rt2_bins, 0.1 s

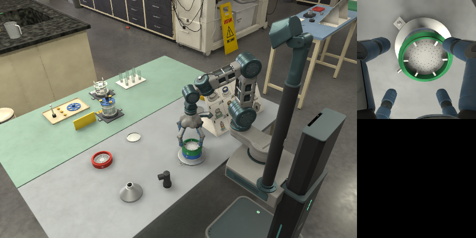R 364 215 116, 0 0 -100, -2 100 0, 114, tips 0 -66 157, 66 0 158, 0 66 158, -66 0 157. Base. Camera -385 1005 1063, 58 -55 -61, -70 -71 -2

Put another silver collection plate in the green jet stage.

0 145 122 130 128 128 134 73 128 128 128 128 128 128 128 128 128 128 128 128 128 128 128
